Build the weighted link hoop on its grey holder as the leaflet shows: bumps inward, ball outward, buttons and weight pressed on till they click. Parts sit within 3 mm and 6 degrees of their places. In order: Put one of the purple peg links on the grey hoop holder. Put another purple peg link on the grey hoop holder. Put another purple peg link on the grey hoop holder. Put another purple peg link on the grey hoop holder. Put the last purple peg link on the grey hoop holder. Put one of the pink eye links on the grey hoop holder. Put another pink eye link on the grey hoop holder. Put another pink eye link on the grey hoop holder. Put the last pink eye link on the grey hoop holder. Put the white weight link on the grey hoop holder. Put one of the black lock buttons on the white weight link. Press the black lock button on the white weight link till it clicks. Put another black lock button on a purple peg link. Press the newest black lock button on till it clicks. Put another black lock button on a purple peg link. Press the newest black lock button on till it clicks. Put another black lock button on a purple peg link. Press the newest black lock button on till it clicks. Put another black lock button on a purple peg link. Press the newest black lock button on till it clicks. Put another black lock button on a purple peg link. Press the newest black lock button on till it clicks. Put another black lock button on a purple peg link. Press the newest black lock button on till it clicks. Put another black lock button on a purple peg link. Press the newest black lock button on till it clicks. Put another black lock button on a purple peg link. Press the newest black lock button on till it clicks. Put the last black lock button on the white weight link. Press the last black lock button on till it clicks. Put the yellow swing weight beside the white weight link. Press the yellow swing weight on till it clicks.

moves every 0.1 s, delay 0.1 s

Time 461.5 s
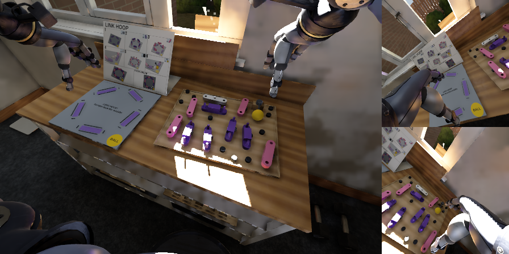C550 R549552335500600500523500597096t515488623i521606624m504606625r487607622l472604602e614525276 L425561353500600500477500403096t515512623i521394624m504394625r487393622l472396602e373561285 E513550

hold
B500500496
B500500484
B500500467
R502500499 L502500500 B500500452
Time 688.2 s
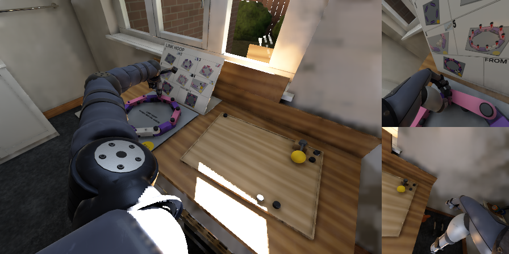C543 R607554272500600500583500556096t515488623i521606624m504606625r487607622l472604602e614527184 L456623453500600500524500403013t515468624i524440625m505441625r490457556l478458551e438558354 E556543

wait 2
L500500500t500493498i499504498m500504498
L500499500t500498500i500501500m500501500
L500498500t500501500i500499500m500499500
L500496500t500502500i500498500m500498500
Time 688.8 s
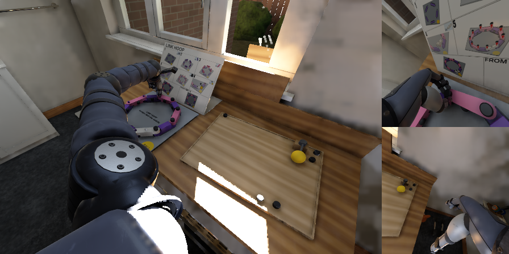C543 R607554272500600500583500555096t515488623i521606624m504606625r487607622l472604602e614527184 L456622453500600500524500403016t515470624i525439626m505440625r490457556l478458551e438558353 E556543

L500493500t500503500i500497500m500497500
L500490500t500504500i500496500m500496500
L500489500t500505500i500493500m500493500r500502503l501502502
L500491502i499494500m501494500r500502506l500501503
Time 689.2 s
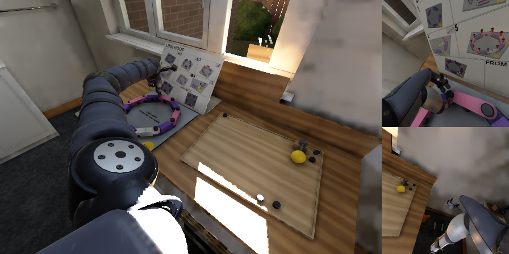C543 R607554272500600500583500555096t515488623i521606624m504606625r487607622l472604602e614527184 L456619453500600500524500403023t515474624i525435625m505436625r490457556l478458551e437557353 E556543

L498495511m501496500r500500505l500501504
L495499519r500500503l500501503
L496503515m500499500r500500502l500500502
L499505506r500500502l501502503
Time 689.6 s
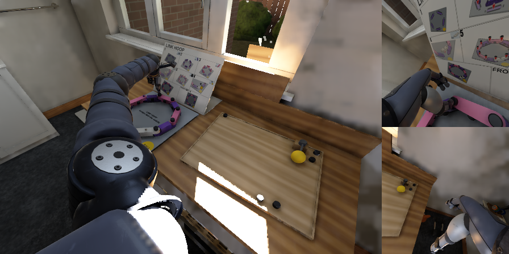C543 R607554272500600500583500555096t515488623i521606624m504606625r487607622l472604602e614527184 L455618458500600500524499403031t515476624i524430625m506431625r490459562l478460556e443559355 E556543

L500504500r500500502l501501503
L499502499r500500502
Ll500500502
Lr500501501l500500501
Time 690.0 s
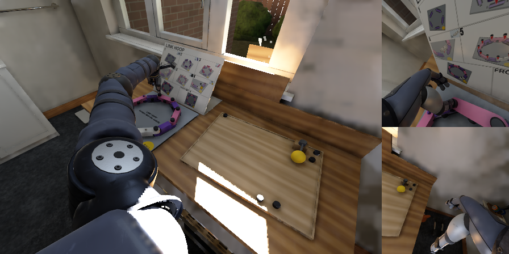C543 R607554272500600500583500556096t515488623i521606624m504606625r487607622l472604602e614527184 L455619459500600500524500403031t515476624i524430625m506430625r490459565l479461559e445560357 E556543

Lr500501501
hold
hold
L500504500
L500506500
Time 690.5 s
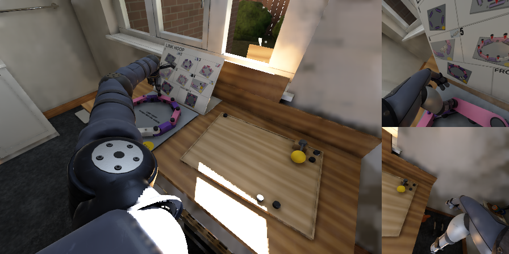C543 R607554272500600500583500555096t515488623i521606624m504606625r487607622l472604602e614527184 L454619459500600500524500403031t515476624i524430625m506430625r490460566l479461560e445560357 E556543

L500508500
L500509501
Lt499502501
hold
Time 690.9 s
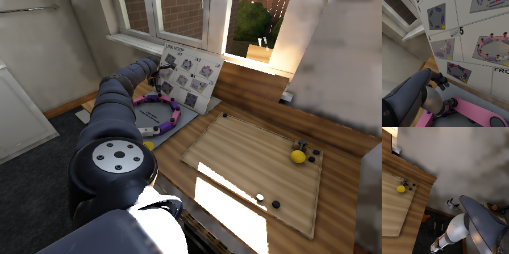C543 R607554272500600500583500556096t515488623i521606624m504606625r487607622l472604602e614527185 L454620459501600500524500403030t516475624i524430625m506430625r490460566l479461560e446561357 E556543

L500505502
L500502502
L500501501t498503500
hold
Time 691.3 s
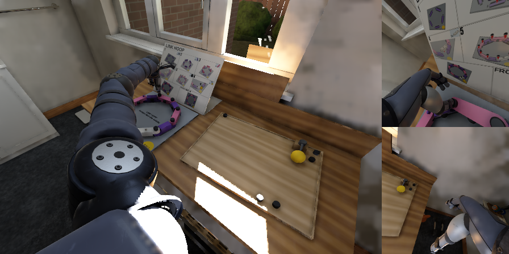C543 R607555272500600500583500555096t515488623i521606624m504606625r487607622l472604602e614527184 L454619459501600499524499403031t515476625i524430625m506430625r490460566l479461560e446560357 E556543

hold
hold
hold
L499498500
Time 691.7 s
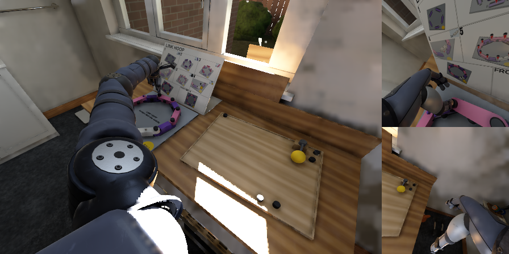C543 R607554272500600500583500555096t515488623i521606624m504606625r487607622l472604602e614527184 L454619459500600500524500403031t515476624i524430625m506430625r490460566l479461560e445560357 E556543

L500494499
L503494490t500500501
L505498481t501499500
L503503483
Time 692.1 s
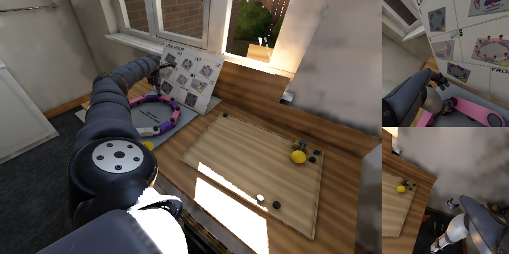C543 R607554272500600500583500556096t515488623i521606624m504606625r487607622l472604602e614527184 L455618455500600500524500403032t514477625i524430625m506430625r490460566l479461560e439558354 E556543

L502507493
L501510500
L501511501
L500507500
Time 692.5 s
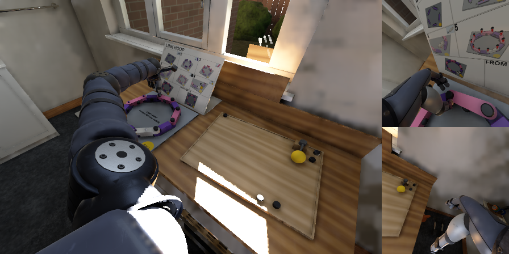C543 R607554272500600500583500556096t515488623i521606624m504606625r487607622l472604602e614527184 L456622453500600500524500403032t515476624i524430625m506430625r490460566l479461560e438558353 E556543

hold
hold
hold
L500500500t500496500i500504500m500503500
Lt500495500i500505500m500504500
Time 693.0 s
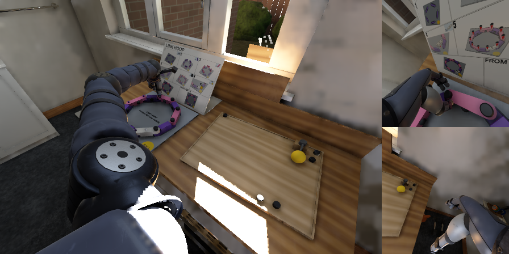C543 R607554272500600500583500556096t515488623i521606624m504606625r487607622l472604602e614527184 L456622453500600500524500403031t515476624i524430625m506430625r490460566l479461560e438558353 E556543

Li500505500m500504500
Lt500496500i500505500m500504500
Lt500496500i500505500m500504500
L500501500t500496500i500505500m500504500
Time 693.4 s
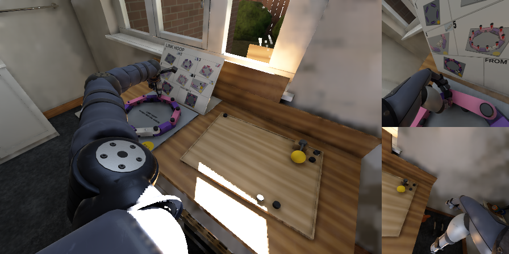C543 R607554272500600500583500555096t515488623i521606624m504606625r487607622l472604602e614527184 L456622453500600500524500403019t515470624i524438626m506437625r490460566l479461560e438558353 E556543

Lt500501500i500506500m500504500
Lt500498499i500501499m501500500
Lt501493498i499502499m500501499r500500499l500500499
Lt501487497i499503499m500502499r500500497l501500497
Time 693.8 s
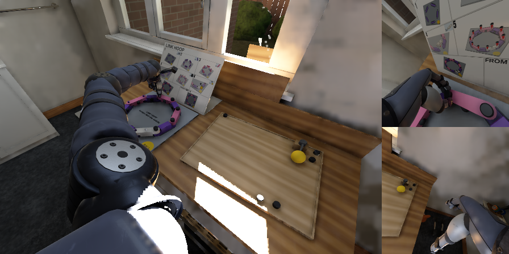C543 R607554272500600500583500555096t515488623i521606624m504606625r487607622l472604602e614527184 L456622453500600500524500403017t515471624i524440625m506438625r490460566l478461560e438558354 E556543

Lt501487496i499505498m500504498
Lt501489497i499506498m500505498r500500497l501499497
Li499507498r500500497l501499497
hold
L500499500i499506498r500500497l500500498
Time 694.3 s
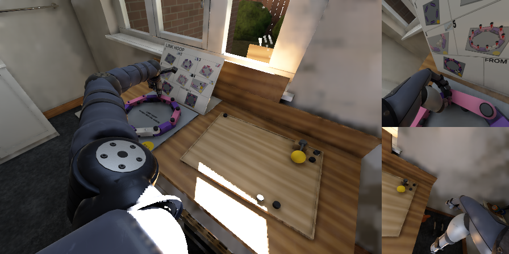C543 R607554272500600500583500555096t515488623i521606624m504606625r487607622l472604602e614527184 L456623453500600500524500403015t515468624i524439625m506438625r490460561l479460555e438558354 E556543

L500498500
L500497500r500499497l500500498
hold
hold
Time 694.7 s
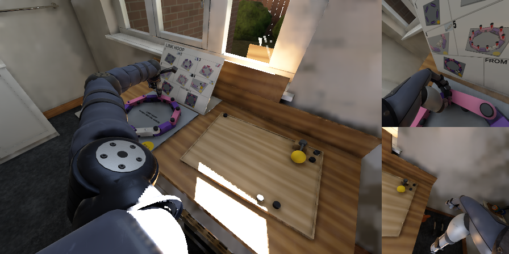C543 R607554272500600500583500555096t515488623i521606624m504606625r487607622l472604602e614527184 L456622453500600500524500403015t515469624i524440625m506438625r490460558l479460553e438558353 E556543

Lr499499499l500499499
hold
hold
Lr500499499l500499499
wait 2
L500500500t501494499i499503499m500503499
L500501500t500499500i500501500m500501500l500500501
Lt500501500i500498500m500498500
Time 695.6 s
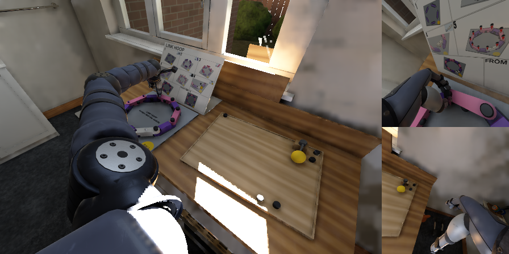C543 R607554272500600500583500556096t515488623i521606624m504606625r487607622l472604602e614527184 L456622453500600500524500403015t515469624i524440625m506438625r490458556l478458551e438558353 E556543

L500497499t500502500i500497500m500497500
L500489499t500503500i500496500m500496500
L501482498500502500500t500507500i500491500m500492500r500501502l501501502
L510484488500510500500t500510500i500488500m500490500r500503503
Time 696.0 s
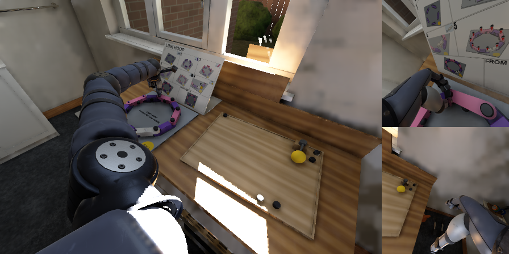C543 R607554272500600500583500556096t515488623i521606624m504606625r487607622l472604602e614527184 L456619453500600500524500403023t515472624i524435626m506434625r490458556l478458552e436557353 E556543

L519491475500520500500r500502506l501503504
L526497464500528500500m500496500r500501504
L530499459500532500500r500500503l501502503
L533500456499533500500r500500502l500500502
